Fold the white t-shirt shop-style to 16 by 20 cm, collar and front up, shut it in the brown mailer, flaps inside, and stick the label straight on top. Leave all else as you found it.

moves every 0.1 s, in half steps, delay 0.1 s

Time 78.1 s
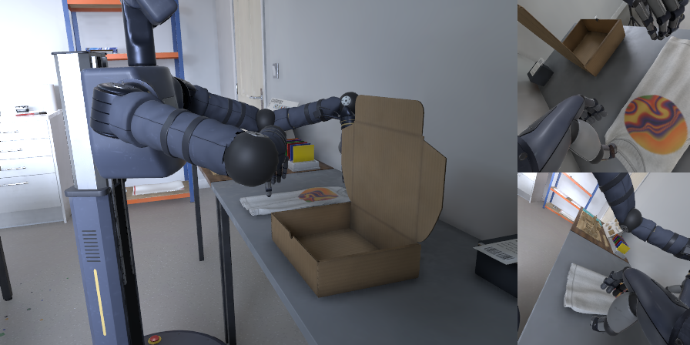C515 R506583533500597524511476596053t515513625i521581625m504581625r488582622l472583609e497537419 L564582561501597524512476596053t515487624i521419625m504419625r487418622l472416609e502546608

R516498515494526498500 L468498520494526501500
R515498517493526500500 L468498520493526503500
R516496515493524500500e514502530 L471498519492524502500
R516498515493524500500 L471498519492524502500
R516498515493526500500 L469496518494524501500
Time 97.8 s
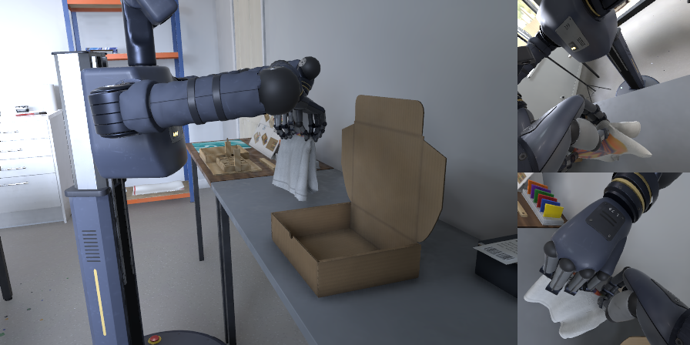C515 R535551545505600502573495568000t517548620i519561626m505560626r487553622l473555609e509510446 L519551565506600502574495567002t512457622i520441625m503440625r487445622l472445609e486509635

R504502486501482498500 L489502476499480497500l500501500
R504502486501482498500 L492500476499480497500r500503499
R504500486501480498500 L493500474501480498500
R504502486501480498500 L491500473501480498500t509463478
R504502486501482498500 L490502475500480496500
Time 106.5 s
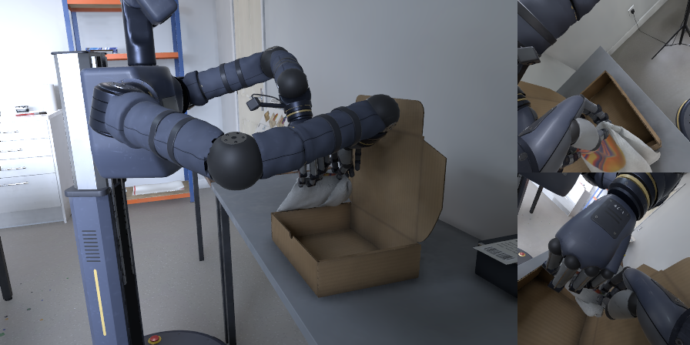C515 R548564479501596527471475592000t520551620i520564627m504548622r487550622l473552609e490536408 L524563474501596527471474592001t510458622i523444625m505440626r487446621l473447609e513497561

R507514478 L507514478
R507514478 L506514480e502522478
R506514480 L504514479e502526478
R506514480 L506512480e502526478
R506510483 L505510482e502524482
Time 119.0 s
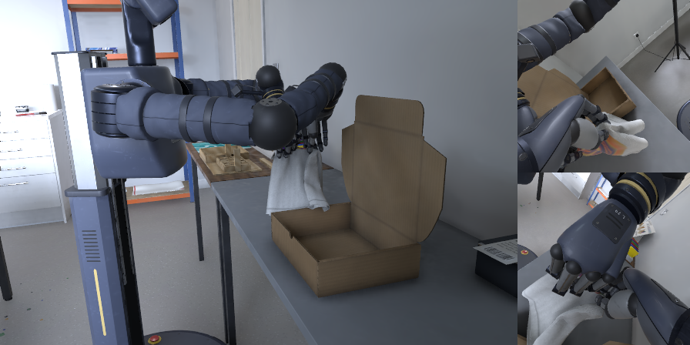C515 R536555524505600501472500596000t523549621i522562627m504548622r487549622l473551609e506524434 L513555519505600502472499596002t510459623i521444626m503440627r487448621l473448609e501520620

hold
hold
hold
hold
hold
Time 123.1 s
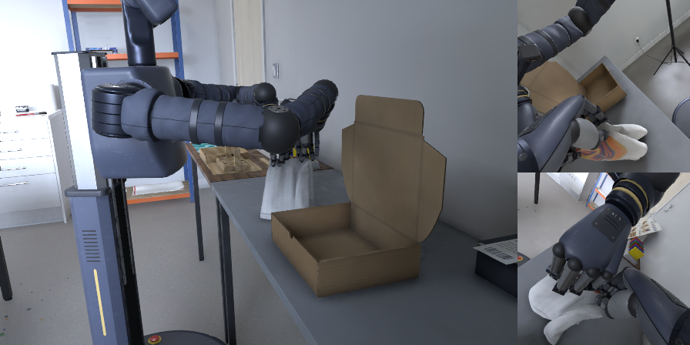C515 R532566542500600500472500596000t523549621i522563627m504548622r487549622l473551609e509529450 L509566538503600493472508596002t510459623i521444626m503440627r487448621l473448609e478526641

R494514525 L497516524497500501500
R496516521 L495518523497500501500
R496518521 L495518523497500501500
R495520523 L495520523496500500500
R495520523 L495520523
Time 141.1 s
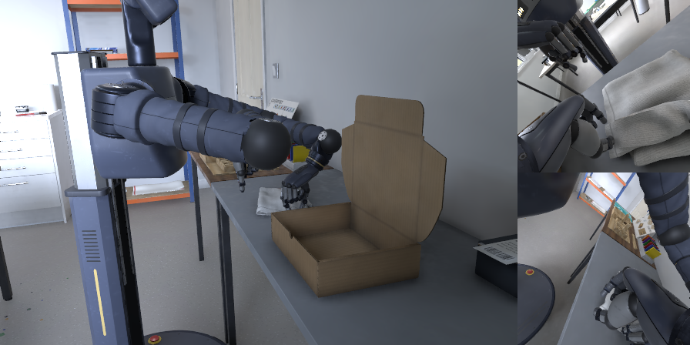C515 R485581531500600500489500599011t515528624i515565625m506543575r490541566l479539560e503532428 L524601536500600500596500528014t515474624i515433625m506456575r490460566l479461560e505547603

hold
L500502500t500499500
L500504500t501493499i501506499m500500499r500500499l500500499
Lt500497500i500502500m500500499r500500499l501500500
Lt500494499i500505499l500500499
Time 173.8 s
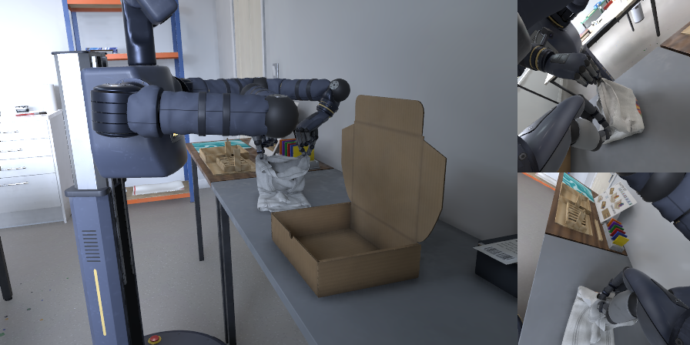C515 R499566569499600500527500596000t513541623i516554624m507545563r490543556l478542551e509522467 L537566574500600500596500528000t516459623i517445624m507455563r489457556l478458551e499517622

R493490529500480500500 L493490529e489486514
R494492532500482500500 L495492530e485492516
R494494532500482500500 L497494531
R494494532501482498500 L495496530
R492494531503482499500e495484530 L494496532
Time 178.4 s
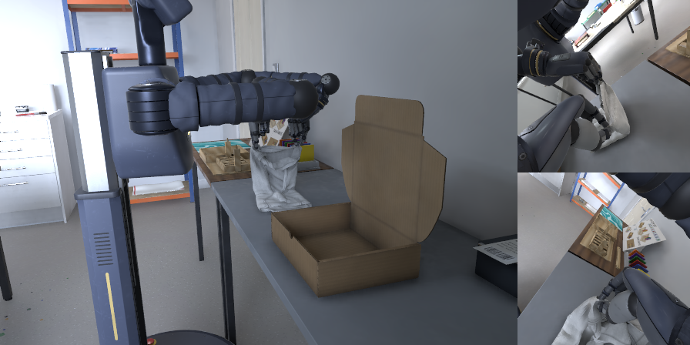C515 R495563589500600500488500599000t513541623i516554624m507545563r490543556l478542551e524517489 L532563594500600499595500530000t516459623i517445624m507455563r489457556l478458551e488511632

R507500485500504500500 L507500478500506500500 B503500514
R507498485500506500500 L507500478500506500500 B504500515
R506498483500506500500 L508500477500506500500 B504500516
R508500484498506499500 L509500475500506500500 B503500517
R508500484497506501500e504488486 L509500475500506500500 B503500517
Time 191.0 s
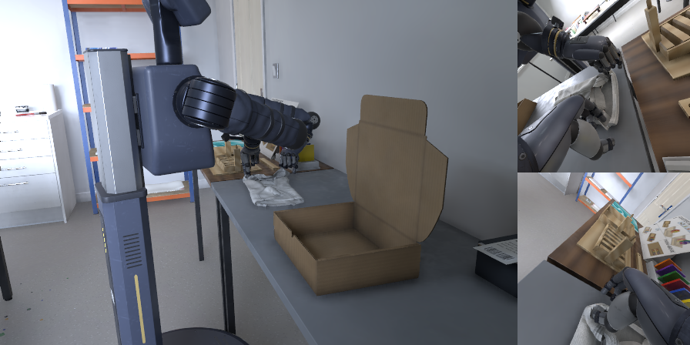C515 R484601635500600500480500598019t515523624i515571626m506543574r490540565l478539559e522546538 L527601640500600500581500559019t515476624i515429626m506457574r490459565l478461559e478529633

Rr500500502 Lr500500502
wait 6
R498498499 L501498498
L501496498
R500496500 L500494500
R500492500 L502492501
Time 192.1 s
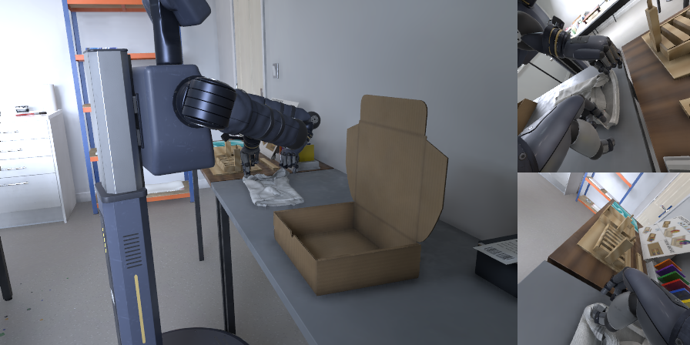C515 R484600635500600500480500598018t515524624i515571626m506543574r490540566l478539559e522546538 L527600640500600500581500559018t515476624i515430625m506456574r490459566l478461559e478529633

R498486499 L502488501
R497478498 L503478499
R494470498 L504470500
R494462498 L506462502
R494458498 L506458502
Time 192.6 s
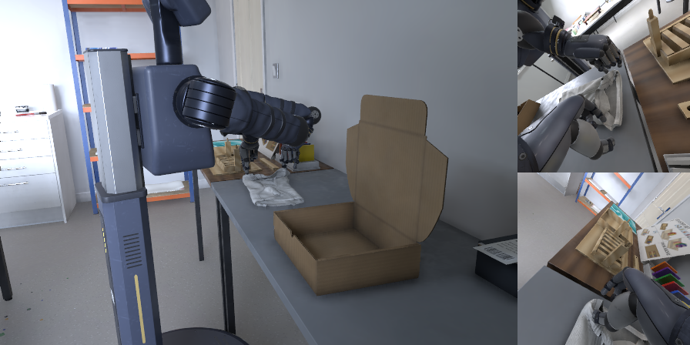C515 R483593635500600500480500598019t515523624i515571626m506543574r490540566l478539559e523543539 L528593640500600500581500559018t515476624i515430625m506456574r490459566l478461559e478525634

R497470498 L504470500
R498488499 L500488500
R498498499
hold
hold
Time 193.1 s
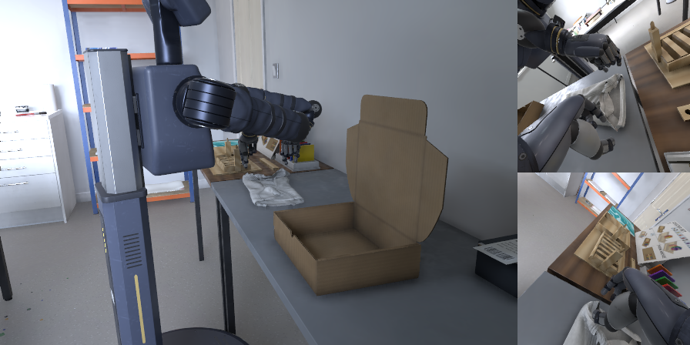C515 R482589635500600500480500598019t515523624i515571626m506543574r490540566l478539559e524541539 L528589640500600500581500559018t515476624i515430625m506456574r490459566l478461559e478524634

R500500500
hold
R501498498500502500500 L501498498500496500500
R500496496 L502496497500490500500
R500492493500504500500 L503492495500484500500e495492504
R501490491500506500500 L503490492500478500500e492490509
R501488491500508500500 L504488490500474500500e485492512
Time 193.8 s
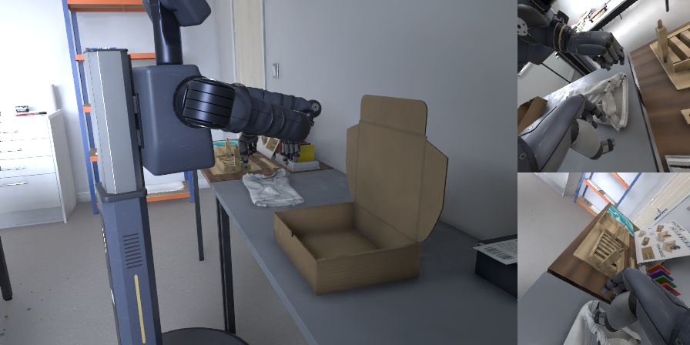C515 R482588634500600500483500598019t515523624i515571626m506543574r490540566l478539559e525541538 L529588639500600500575500566018t515476624i515430625m506456574r490459566l478461559e477522635

R501488491500506500500 L505488492500472500500e485494512
R502488489500506500500 L505488492500472500500
R502488489500508500500 L504488490500474500500
R502488489500508500500 L504486490500474500500
R499488490500506500500 L504488490498472499500
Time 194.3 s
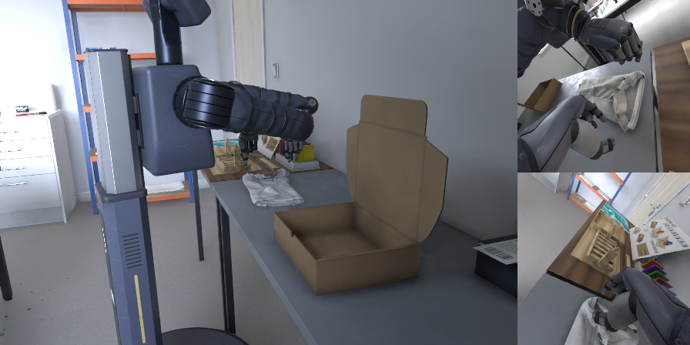C515 R483585631500600501490499599019t515523624i515571626m506543574r490540566l478539559e527539537 L530585637500600500555500583018t515476624i515430625m506456574r490459566l478461559e473521639

R499488490498506499500 L504488490498472499500
R501490491498506499500 L504488490500474500500
R502490489500506500500 L505488492500474500500
R500488488500506500500 L505488492501474498500e479486518
R502486489500508500500e507490497 L504488490501474498500e478484517
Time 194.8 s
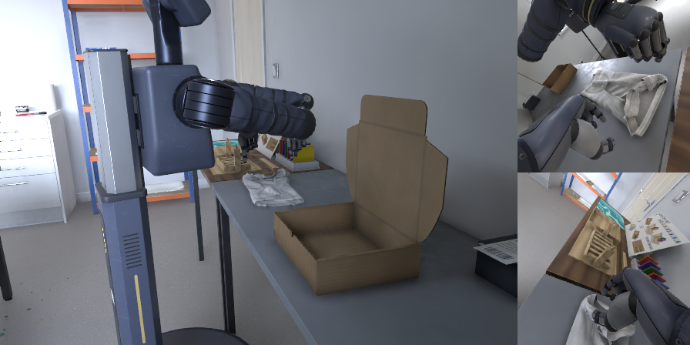C515 R483582628500600500496500600019t515523624i515571626m506543574r490540566l478539559e529538536 L532582634500600500532500595018t515476624i515430625m506456574r490459566l478461559e468519644

R499488490500508500500e507486497 L504488490498472499500
R499490490500506500500 L504488490498472499500
R499490490500506500500 L503488492500474500500
R502488489500506500500 L505488492500474500500
R502488489500506500500 L505488492500474500500
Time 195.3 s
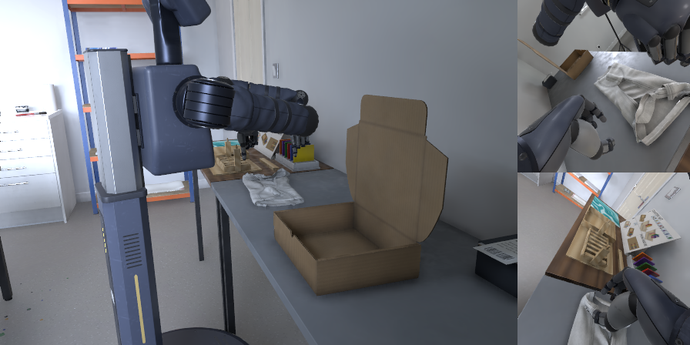C515 R483579625500600500502500600019t515523624i515571626m506543574r490540566l478539559e530536535 L533579632500600500506500600018t515476624i515430625m506456574r490459566l478461559e462516648

R501488491500506500500 L504490490500476500500
R500490493498506499500 L503492492498480499500
R500494496 L500494496498488499500
hold
hold
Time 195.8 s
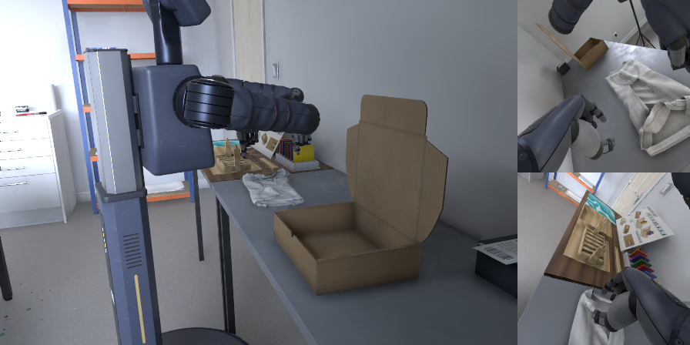C515 R483576623501600500507500600019t515523624i515571626m506543574r490540566l478539559e531535535 L533576630500600500489500599018t515476624i515430625m506456574r490459566l478461559e458516650

hold
R501506506500496500500t500499500 L491506504t500501500i500499500
R502514511502490501500t500497500i500502500 L479514508500498500500t500503500i500497500
R502522515501484503500 L468520513i500498500e470498514
R504524519500482500500t500497500i500503500 L462524516500498500500t500504500i500497500
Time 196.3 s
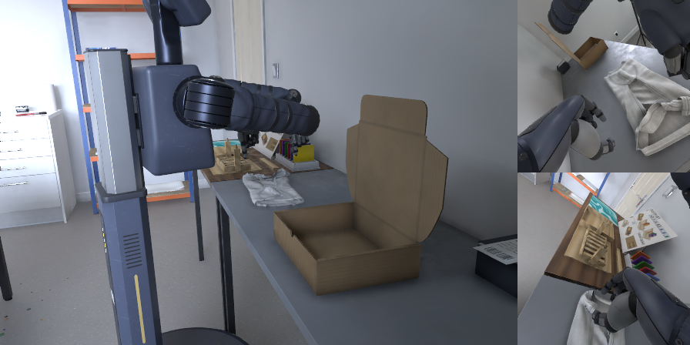C515 R484579626500600500500500600022t515521624i515572626m506543574r490540566l478539559e530537535 L529579632500600500488500599022t515479624i515428625m506456574r490459566l478461559e454516652

R503526521500480500500t500498500i500503500 L459526516500496500500
R503528521500482500500t500498500 L457528515i500498500
R504534519502488501500 L464534515
R505540515502494501500 L474540512
R505536510 L484536506
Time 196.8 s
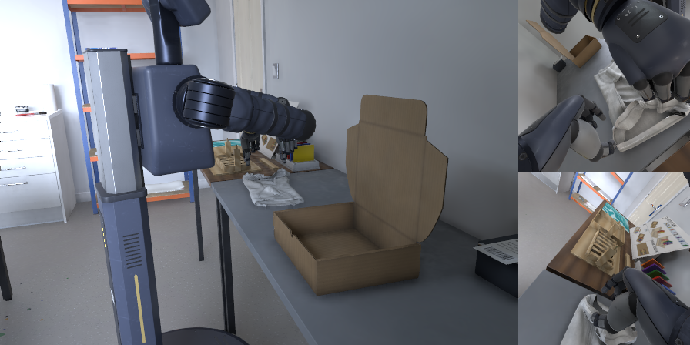C515 R485588631500600500486500599025t515519624i515575626m506544574r490540566l478539559e527541536 L519588636500600500486500599026t515481624i515425625m506456574r490459566l478461559e445519656

R505528508 L489528502
R502516504 L494514501
L497504501
hold
hold
L506502490502498501500
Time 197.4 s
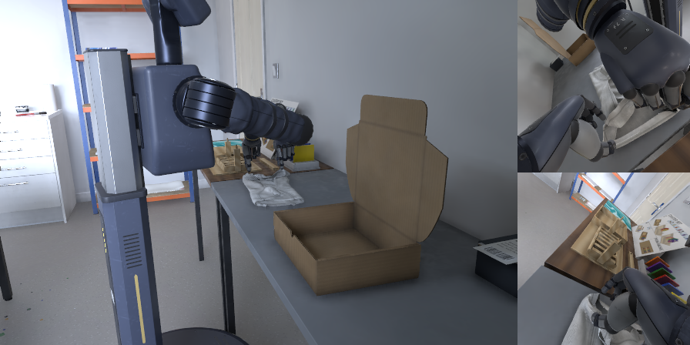C515 R486592632499600500486500599025t515519624i515575626m506544574r490540566l478539559e526543536 L518592637500600500486500599026t515481624i515425625m506456574r490459566l478461559e444521656

L512504481
L514506478e515496495
L513508480t500498500i500501500
L509514486t500499500
L502520494
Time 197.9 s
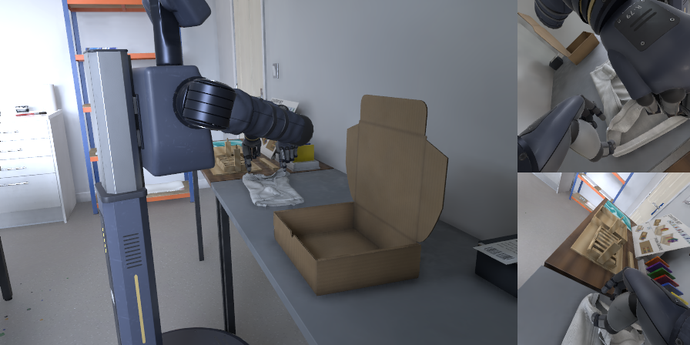C515 R486592632499600500486500599025t515519624i515575626m506544574r490540566l478539559e526543536 L521594632500600501485499599025t515480624i515425625m506456574r490459566l478461559e447521655

L498524499t500495499i500505499m500500499r500500499
L501522498t500500501i500501500m500501500r500501500
L501514498t500494499i500506499m500500499r500500499
Lt500502500i500499500m500500501r500500501
Lt500502500
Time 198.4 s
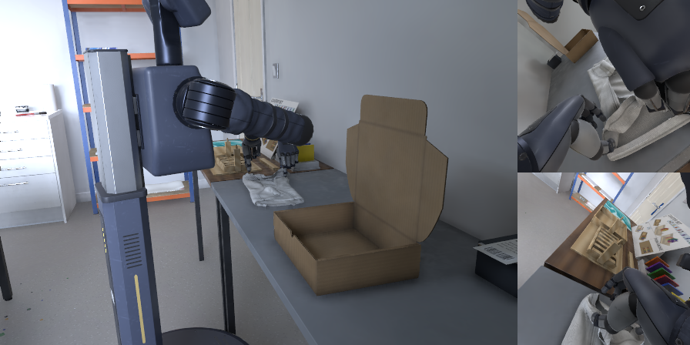C515 R486592632499600500486500599025t515519624i515575626m506544574r490540566l478539559e526543536 L521599631500600500485500599018t515476624i516430625m506457573r490460565l478461559e448524655

hold
Lt500498500i499502500
Lt500494499i500505499m500500499r500500499
Lt500498500i500501500m500500499r500500499
Lt501494499i501505499
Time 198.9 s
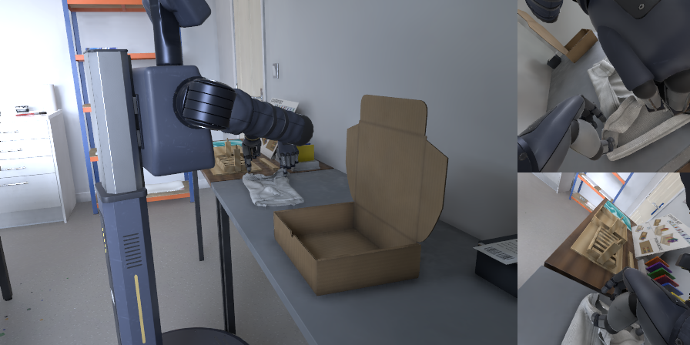C515 R486592632499600500486500599025t515519624i515575626m506544574r490540566l478539559e526543536 L521599631500600500485500599017t515475624i515431625m506457574r490460566l478461559e448524655

Lt501486497i501514497m500500497r500500497l501500498
Lt500498500i500502500m500500501r500500501l501500500
Lt500493499i500506499m500500499r500500498l500500498
Lt499505502i499496502m500500502r500500502l500500501
Lt500496499i500505499m500500499r500500499l500500499
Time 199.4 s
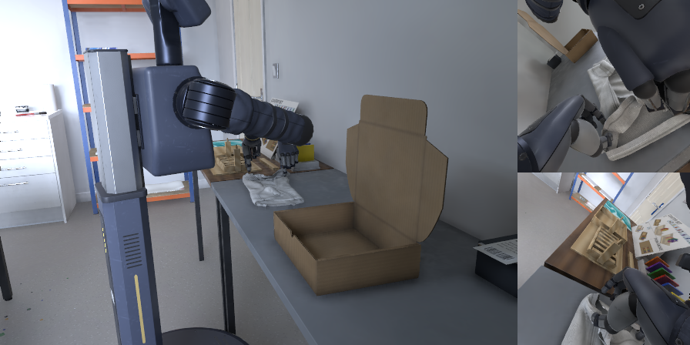C515 R486592632499600500486500599025t515519624i515575626m506544574r490540566l478539559e526543536 L521599631500600500485500599006t515468623i516437624m506457573r490460565l479461558e448524655

Lt500503501i500496501m500500502r500500502l500500502
Lt501493499i501506499m500499500r500500499l501500500
Lt499503501i499498501m500500501r500500501l500500501
Lt500495499i500504499r499500500
Lt501487496i502512496m500500497r500500498l500500498
Lt500501501i500500501m500500501r500500501l500500501
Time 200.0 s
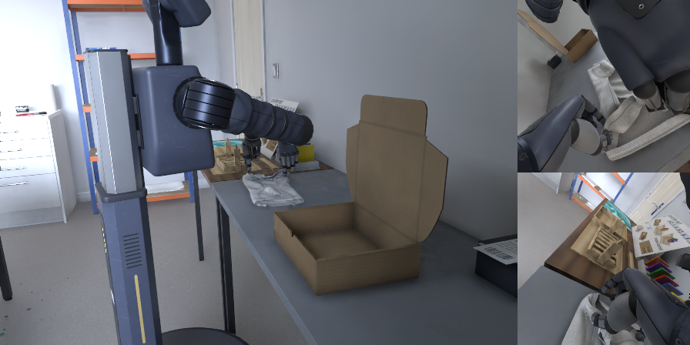C515 R486592632499600500486500599025t515519624i515575626m506544574r490540566l478539559e526543536 L521599631500600500485500599000t516461622i517444623m506457573r490460565l478461559e448524655

Lt500499500i500500501m500500501r500500501l501500500
Lt501490497i501509497m500500498r500499498l500499498
Lt502481493i503518493r500500497l501500497
Lt499506502i499494502m500500502r500500501l500500501
Lt500498500i500503500m500500502r500500502
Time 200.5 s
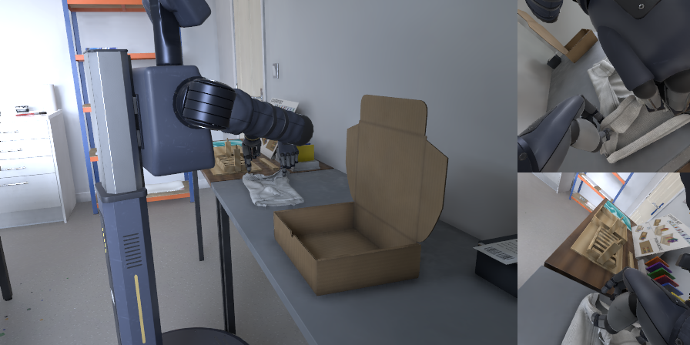C515 R486592632499600500486500599025t515519624i515575626m506544574r490540566l478539559e526543536 L521599631500600500485500599000t516460622i517445624m507457572r490460564l479461557e448524655

Lt501488496i502512495m500500499r500499499l500500499
Lt502479491i504521490m500500497r500500497
Lm500500497r500500497
Lt502480491m500500497r500500497l501499498
Lm500500497r500500497l501499498
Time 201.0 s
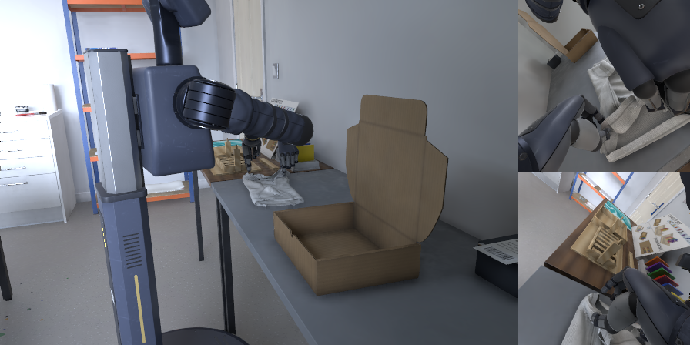C515 R486592632499600500486500599025t515519624i515575626m506544574r490540566l478539559e526543536 L521599631500600500485500599000t516459623i517445624m507456570r490459561l479460556e448524655

Lm500500497l501499498
Lm500500497r500499497l500500498
Li504520491m500500497l500500498
Lm500500497r500499498l500500498
Lt502480491r499499498l500499498
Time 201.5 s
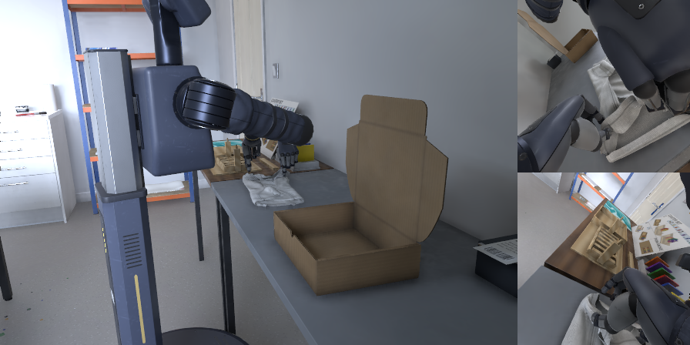C515 R486592632499600500486500599025t515519624i515575626m506544574r490540566l478539559e526543536 L521599631500600500485500599000t516459623i516446624m507456564r490458557l479460552e448524655

Lt502479491m500499498
Li504520490r500499499l500499499
Lr500499499
Li504521490
L496494502
L494486506
L489480510
L487478513
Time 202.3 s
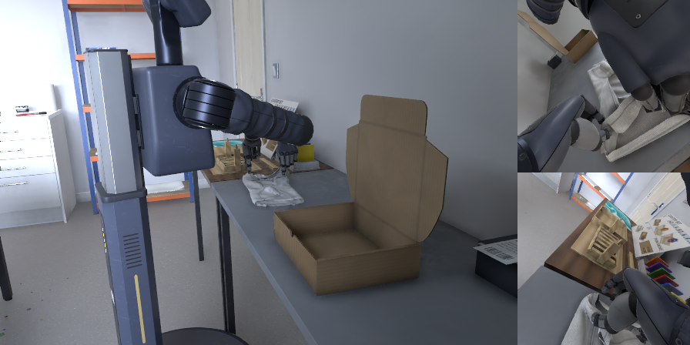C515 R486592632499600500486500599025t515519624i515575626m506544574r490540566l478539559e526543536 L520597632500600501485499599000t516459623i517445624m507455563r490457556l478458551e446523655

L484478514
L483482515498500499500
L481492519e480490506
L478500519
L477502521
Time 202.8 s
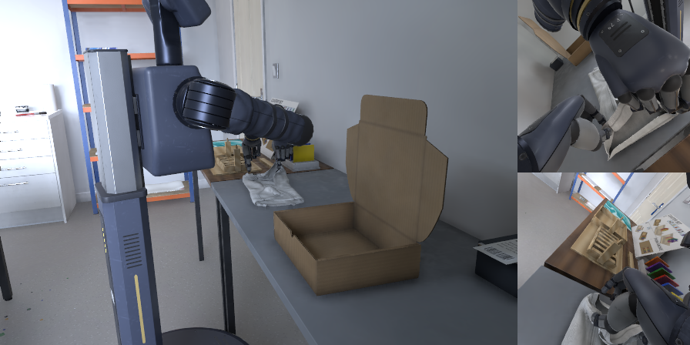C515 R486592632499600500486500599025t515519624i515575626m506544574r490540566l478539559e526543536 L515593637501600500485500599000t516459623i517445624m507455563r490457556l478458551e440521657

L477504521
L480510520
L481516519
L482520517
L485520516
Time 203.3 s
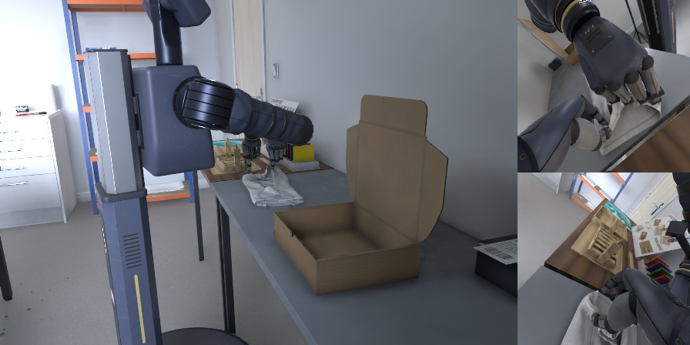C515 R486592632499600500486500599025t515519624i515575626m506544574r490540566l478539559e526543536 L509596642500600500485500599000t516459623i517445624m507455563r490457556l478458551e436522658

L487516513
L489512510
hold
hold
hold
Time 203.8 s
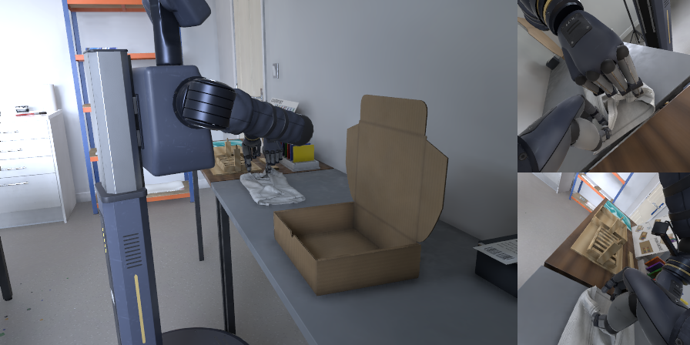C515 R486592632499600500486500599025t515519624i515575626m506544574r490540566l478539559e526543536 L507599645500600500485500599000t516459623i517445624m507455563r490457556l478458551e435524659

hold
hold
R496498502500496500500t500501500i499499500 L496502500502498501500
R491498506498494499500t500502500i500498500 L491504499502496501500
R488498507498494499500 L490504501500494500500
R488500507500494500500t500501500i500498500 L490504501500494500500
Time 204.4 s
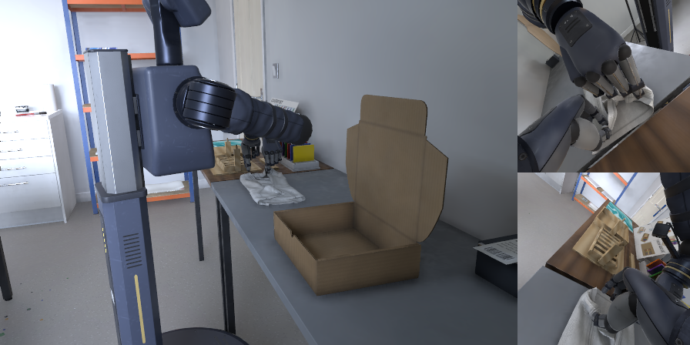C515 R484592633500600500483500598023t515520624i515574626m506544574r490540566l478539559e525542538 L505600645500600500482500598000t516459623i517445624m507455563r490457556l478458551e433524659

R491500506500494500500t500505499i500494499m500500499 L490504501500494500500
R491500504500494500500t500501500i500499500m500501500 L491504499500494500500
R493498503m500500501 L494502498
R497500501500498500500m500500501
hold
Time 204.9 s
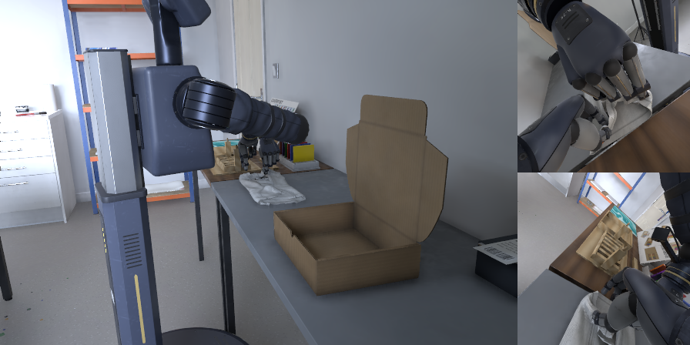C515 R482592635500600500478500598021t515522624i515572626m506544575r490540566l478539559e523542539 L503601645500600500479500598000t516459623i517445624m507455563r490457556l478458551e430524659

hold
L499500502
L500498504t501486494i502515494m500500502r500501502l500501501e503490499
L498498506t500502499i500500499m500500504r500502507l501502505e504494500
L498500506t499508501i499494501m500502508r500502506l501502507
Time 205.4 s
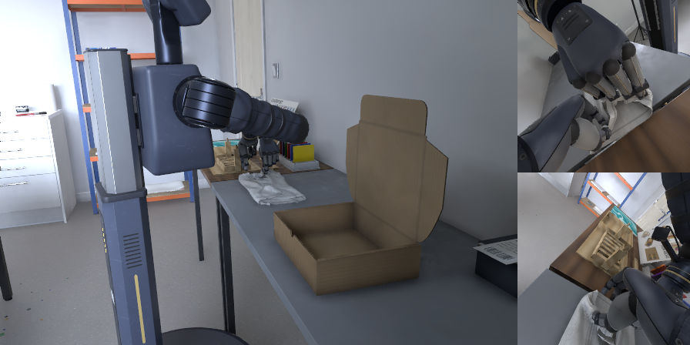C515 R482592634500600500478500598021t515522624i515572626m506544575r490540566l478539559e523542539 L503600646500600500479500598000t516460623i516445624m507455565r490459559l478460553e431523659

R500498500 L497500505t499518501i498484501m499501508l501501506
L498496506t499511502i498491501r500500502
L500490504t500511501i500489500r500500502l500500502
L501480503i500494500m500500502r500500502
L504470500r500500502
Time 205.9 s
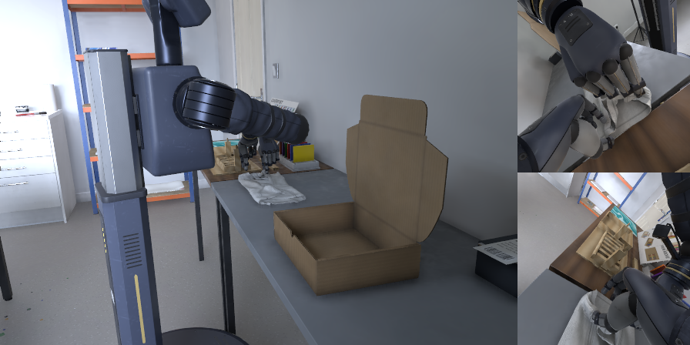C515 R482592635500600500478500598021t515522624i515572626m506544575r490540566l478539559e523542539 L503598648500600500479500598019t515477625i515429625m506456573r490460564l479461559e430522659

L506466499r500500502
L503476499
hold
hold
hold
L501500498
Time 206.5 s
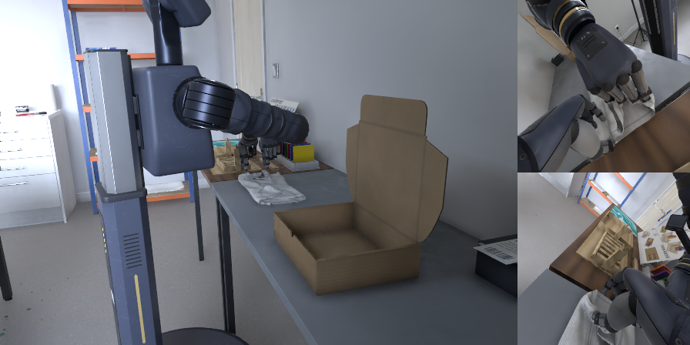C515 R482592635500600500478500598021t515522624i515572626m506544575r490540566l478539559e523542539 L504593648500600500479500598021t515478625i515428625m506457574r490460566l479461559e429521660

L509498496
L523492493
L534490491
L538492489
L535498489e538496493
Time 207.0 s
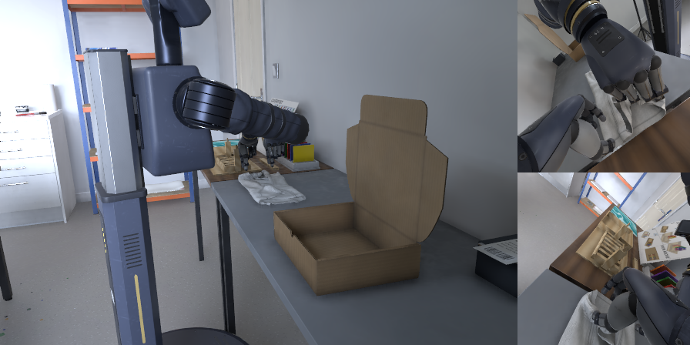C515 R482592634500600500478500598021t515522624i515572626m506544575r490540566l478539559e523542539 L510592646500600500479500598021t515478625i515428625m506457574r490460566l479461559e435521659

L533508490
L524510492
L510506495498500499500
L504500498
L500498500
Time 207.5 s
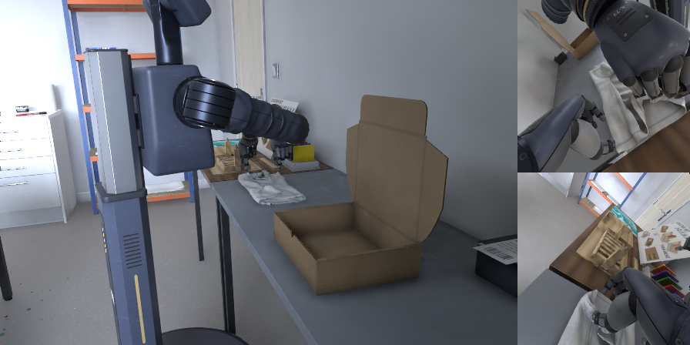C515 R482592635500600500478500598021t515522624i515572626m506544575r490540566l478539559e523542539 L516593644500600500479500598021t515478625i515428625m506457574r490460566l479461559e441521657

hold
R504500493t500504499i500495499
R512498484t501513497i501486497m500500498r500500498l501500499
R522496473t500504500i500495500m500500499r500500501l501500500e528492478
R529496462t500501501i499498501r500500501
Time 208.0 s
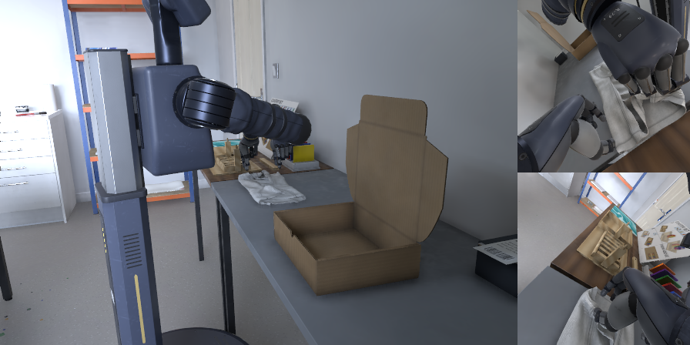C515 R485592631500600500478500598008t515530623i516563624m506544573r490540565l479539559e527542536 L515593644500600500479500598021t515478625i515428625m506457574r490460566l479461559e441521657

R531502455t499499501i499500501m500500501
R530510457500502500500t500502500i500496500
R526520462t500504500i501495500
R523530467500500500500i500495500
R516536479t500503500i500497500
